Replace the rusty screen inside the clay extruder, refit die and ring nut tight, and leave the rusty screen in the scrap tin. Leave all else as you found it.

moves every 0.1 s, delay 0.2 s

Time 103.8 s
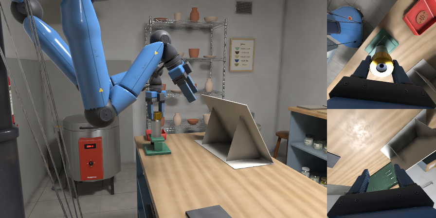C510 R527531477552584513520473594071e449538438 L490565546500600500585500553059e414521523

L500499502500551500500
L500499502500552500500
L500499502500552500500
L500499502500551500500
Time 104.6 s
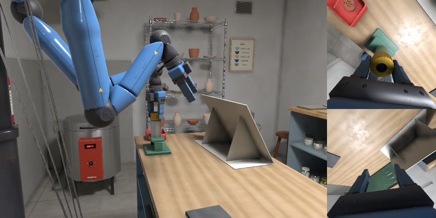C510 R527531477552584513520473594071e449538438 L489565546500600500557500418059e414521523

L501499501500458500500
L500500500500450500500
L499500500500449500500
L499500500500449500500
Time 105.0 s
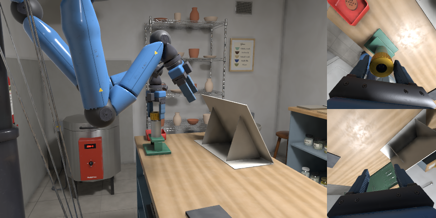C510 R527531477552584513520473594071e449538438 L490565547500600500590500456069e414521523

L500500500499448500500
L500500500499448500500
L500499500500449501500
L500500500500449501500
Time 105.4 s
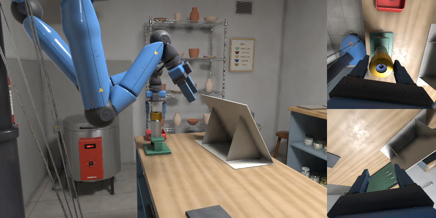C510 R527531477552584513520473594071e449538438 L490565547501600500597500523069e414521523

L500500499500449500500
L499500499500449500500
L499499500500449500500
L500499500500449500500
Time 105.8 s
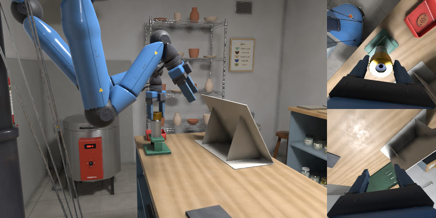C510 R527531477552584513520473594071e449538438 L490565546500600500553500585069e414521523

L500500500500448500500
L500500500500448500500
L500500500500449500500
L500500500500449500500
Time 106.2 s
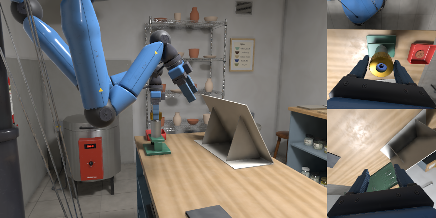C510 R527531477552584513520473594071e449538438 L490565547500600500478500598069e414521523

L500499500499449500500
L500499500499449500500
L499500500500449500500
L499500500500449500500
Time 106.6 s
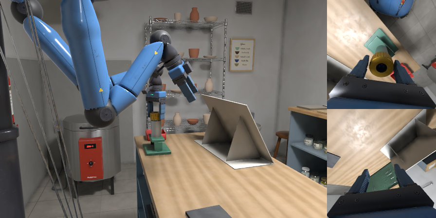C510 R527531477552584513520473594071e449538438 L490565547500600499411500546069e415521523

L500500500500449500500
L500500500500448500500
L500500499500452500460
L500499499500470500460
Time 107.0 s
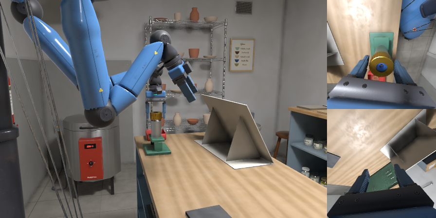C510 R527531477552584513520473594071e449538438 L490565547500600500402500479069e414521523

L500499500500489500460
hold
hold
L500500500500500500460
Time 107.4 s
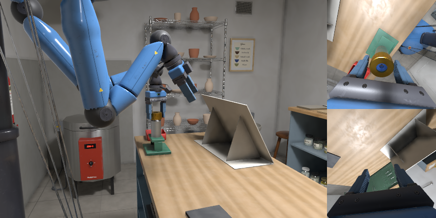C510 R527531477552584513520473594071e449538438 L489565546500600500416500445059e414521523

L500500500500500500490
L500500500500500500490
L500500500500500500490
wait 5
L501501501
hold
hold
hold
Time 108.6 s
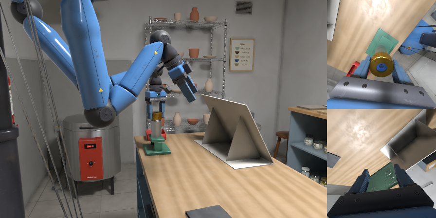C510 R527531477552584513520473594071e449538438 L489565546500600500417500445059e415521523

L500501500500522500500
L500501500500544500500
L500501500500551500500
L500501500500551500500
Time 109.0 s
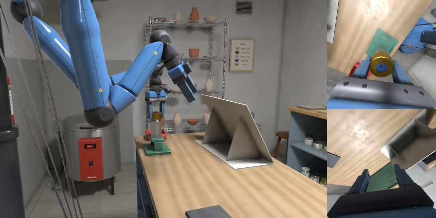C510 R527531477552584513520473594071e449538438 L489565546500600500403500475059e415521523

L500501500500552499500
L500501500500552499500
L500501500500551499500
L500501500500551499500
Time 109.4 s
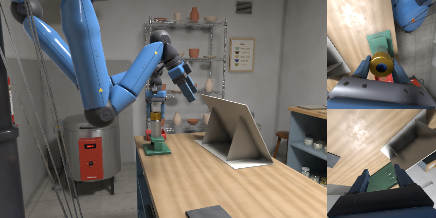C510 R527531477552584513520473594071e449538438 L490565546500600500413500550059e415521523

L500501501500552499500
L500501501500552500500
L500501501500551500500
L500501501500551500500
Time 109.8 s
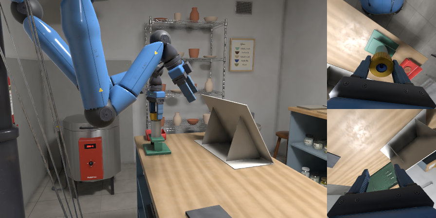C510 R527531477552584513520473594071e449538438 L490566546500600500465500594059e415521523

L500501501499551500500
L500501501499551500500
L500501501499552500500
L500501501499552500500
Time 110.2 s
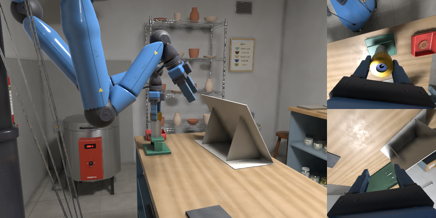C510 R527531477552584513520473594071e449538438 L490566546500600500550500587059e414521523

L500501501500551500500
L500501501500551500500
L500501501500551500500
L500501501500552500500
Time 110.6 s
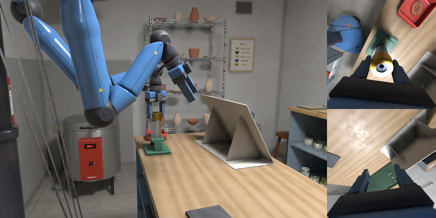C510 R527531477552584513520473594071e449538438 L490566546500600500593500536059e414521523

L500501501500552500500
L500501501500551500500
L500501501500551500500
L500501501500548500510
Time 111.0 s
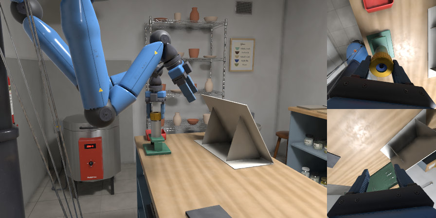C510 R527531477552584513520473594071e449538438 L489566546500600500591500459059e414521523

L501501501500530500500
L501501501500506500500
L501501501500479500500
L501501501500458500500
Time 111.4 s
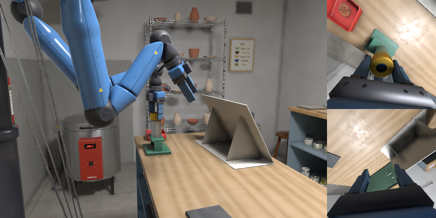C510 R527531477552584513520473594071e449538438 L489566546500600500557500418059e414521523

L500500500500450500500
L500499500500449500500
L499499499500449500500
L499499499500448500500
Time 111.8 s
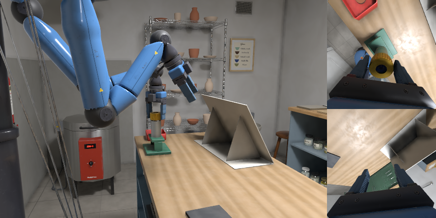C510 R527531477552584513520473594071e449538438 L490566547500600500594500465069e414521523

L500500500500448500500
L500500500500449500500
L500500500500449500500
L500500500500449500500
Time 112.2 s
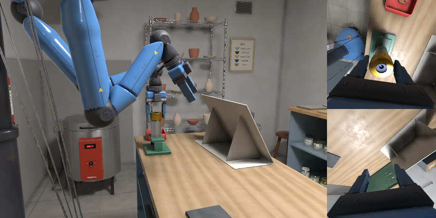C510 R527531477552584513520473594071e449538438 L490566547500600500591500541069e414521523

L500499500500449500500
L500499500499449500500
L500499500499449500500
L500500500500449500500
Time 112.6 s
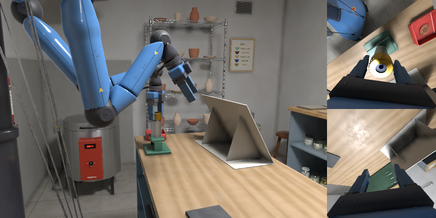C510 R527531477552584513520473594071e449538438 L490566547500600500526500596069e414521523

L500500500500449500500
L500500500500449500500
L499500500500448500500
L499500500500448500500
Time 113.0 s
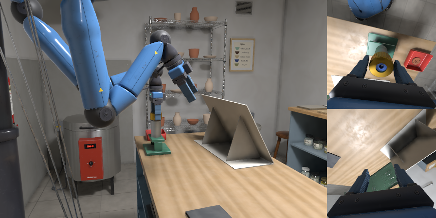C510 R527531477552584513520473594071e449538438 L490566547500600500460500592069e414521523

L500500500499449500500
L500499500499449500500
L500499500500449500500
L500500500500449500500
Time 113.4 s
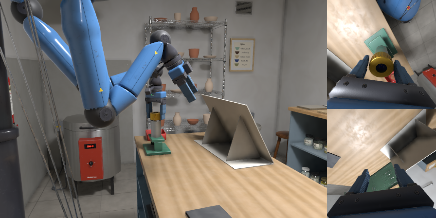C510 R527531477552584513520473594071e449538438 L490566547500600500407500536069e414521523

L500500499500449500500
L500500500500452500460
L500500500500470500460
L500499500500489500460
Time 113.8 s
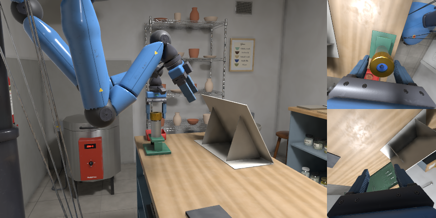C510 R527531477552584513520473594071e449538438 L490566547500600500412500453069e414521523

hold
hold
L501500501500500500460
L500500501500500500490
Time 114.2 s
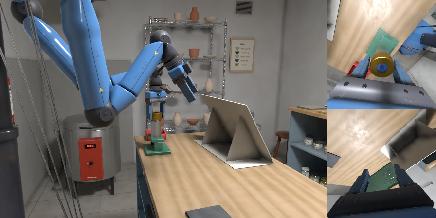C510 R527531477552584513520473594071e449538438 L489566546500600500417500445059e414521523

L500500501500500500490
L500500500500501500490
hold
L501500501500500500500
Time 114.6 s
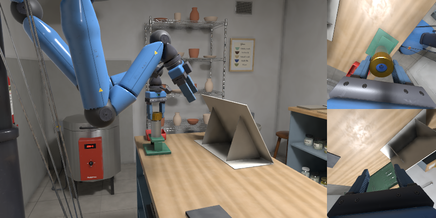C510 R527531477552584513520473594071e449538438 L489566546500600500417500445059e414521523

hold
hold
L500500501500521500500
L500500501500543500500
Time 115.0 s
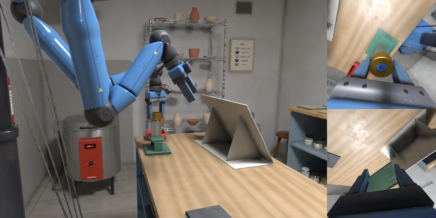C510 R527531477552584513520473594071e449538438 L489566546500600500416500445059e415521523

L500500501500551500500
L500500500500552500500
L500500500500552500500
L500500500500551500500
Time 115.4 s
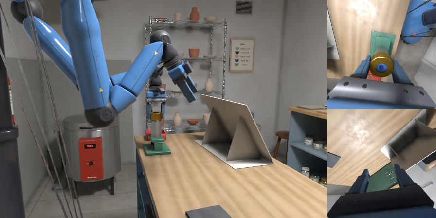C510 R527531477552584513520473594071e449538438 L490566546500600500400500503059e414521523

L500500501500551500500
L500500501500551500500
L500500501500551500500
L500500501500551500500
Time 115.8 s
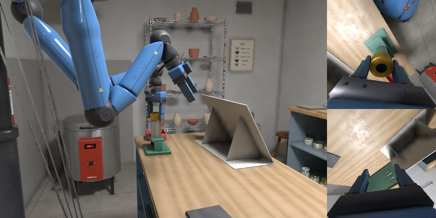C510 R527531477552584513520473594071e449538438 L490566546500600500431500572059e414521523

L500500501500551500500
L500500501500551500500
L500500501500551500500
L500500501500551500500
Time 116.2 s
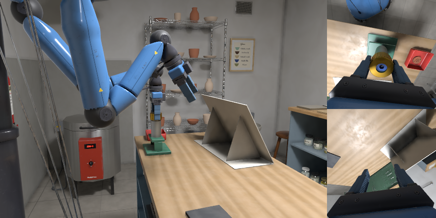C510 R527531477552584513520473594071e449538438 L490566546500600500511500599059e414521523

L500500501500551500500
L500500501500551500500
L500500501500551500500
L500500501500549500500
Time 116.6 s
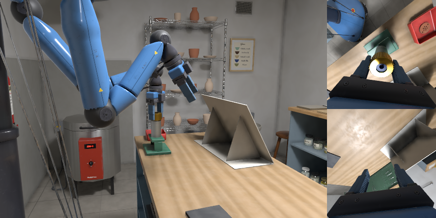C510 R527531477552584513520473594071e449538438 L490566546500600500577500563059e414521523

L500500501500537500500
L500500501500524500500
L500500501500519500500
L500500501500518500500
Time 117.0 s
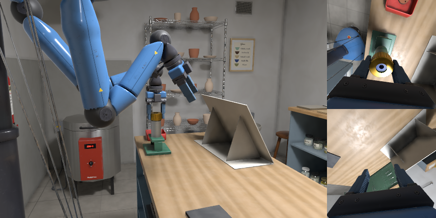C510 R527531477552584513520473594071e449538438 L490566546500600500599500515059e414521523

L500500501500517500500
L500500501500517500500
L500500501500517500500
L500500501500517500500
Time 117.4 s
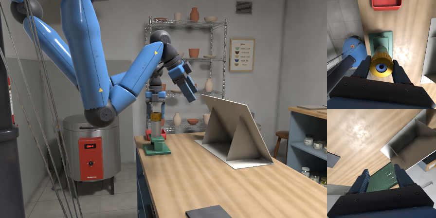C510 R527531477552584513520473594071e449538438 L490566546500600500599500484059e414521523

L500500501500518500500
L500500501500518500500
L500500501500518500500
L500500501500518500500
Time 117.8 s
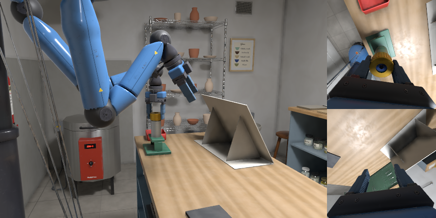C510 R527531477552584513520473594071e449538438 L489566546500600500593500463059e414521523

L500500501500515500500
L500500500500494500500
hold
hold
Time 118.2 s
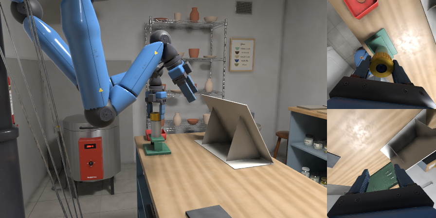C510 R527531477552584513520473594071e449538438 L490566546500600500585500448059e414521523

hold
hold
L500500501500497500522
hold
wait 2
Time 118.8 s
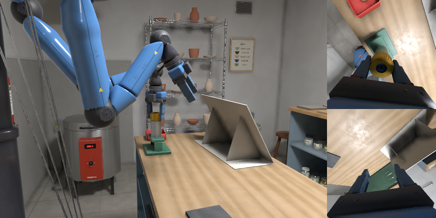C510 R527531477552584513520473594071e449538438 L490566546500600500588500452059e414521523

hold
hold
L500493499
L500480499
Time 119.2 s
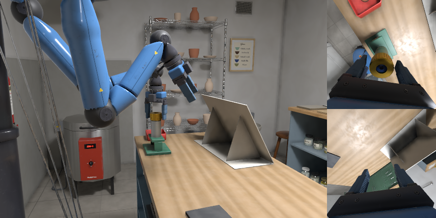C510 R527531477552584513520473594071e449538438 L490566547500600500589500454081e414521523

L496474502501499498500
L489477507502496494503
L480483514503491492507
L471488521503487491500
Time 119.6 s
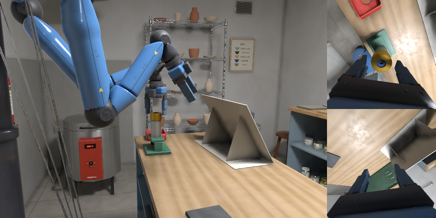C510 R527531477552584513520473594071e449538438 L489558547503600501590498456081e413522523

L466491524503486491512
L464492525503485492500
L470494521502487493500
L480496514502491495500
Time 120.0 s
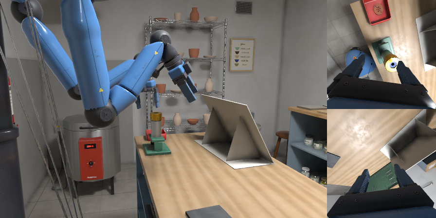C510 R527531477552584513520473594071e449538438 L476553557516598507595487473093e399530523

L489498508501494498500
L496499503
L499500501500500500500
L500500500
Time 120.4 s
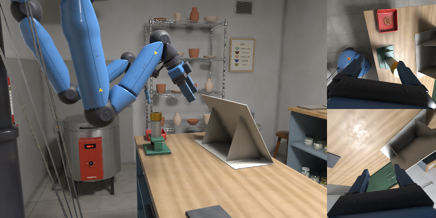C510 R527531477552584513520473594071e449538438 L468551562521597511597481486093e393532523

hold
hold
hold
hold
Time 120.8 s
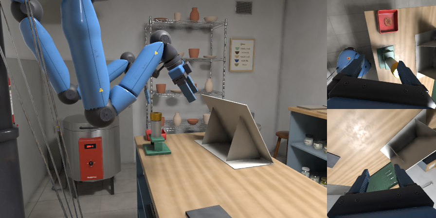C510 R527531477552584513520473594071e449538438 L468551562521597511597481485093e393532523

hold
hold
hold
hold
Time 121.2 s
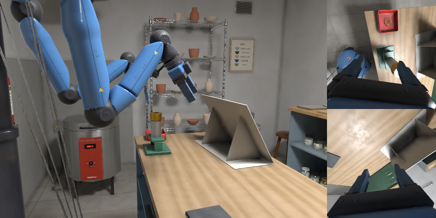C510 R527531477552584513520473594071e449538438 L468551562521597511597481485093e393532523

hold
hold
hold
hold
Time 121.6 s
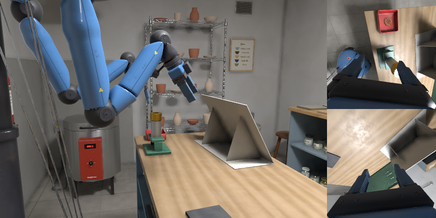C510 R527531477552584513520473594071e449538438 L468551562521597511597481485093e393532523

done
